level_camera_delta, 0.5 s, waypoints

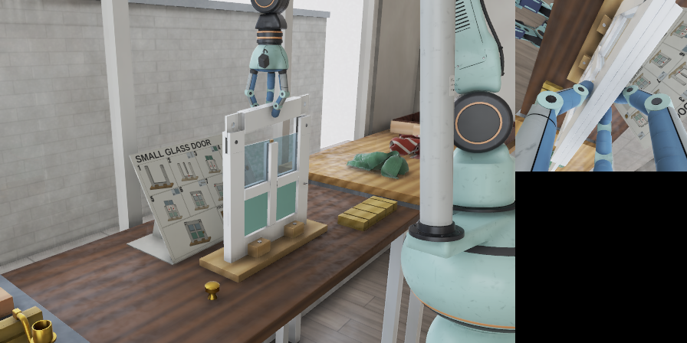R 28 162 1085, 0 100 -2, -77 2 63, 22, tips 0 -18 150, 11 15 145, -16 15 147. Base. Camera 525, 0 28 96, 100 -1 0

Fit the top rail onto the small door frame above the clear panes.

R499502501497500496485t500532482i498479494m508479492 B500500500
